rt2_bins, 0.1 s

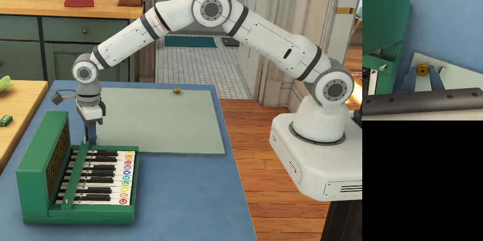R 727 -76 910, 0 1 -100, 31 -95 -1, 25. Camera 647 1046 1571, -15 -87 -47, -99 14 5

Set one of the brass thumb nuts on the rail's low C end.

0 128 128 132 128 128 128 255
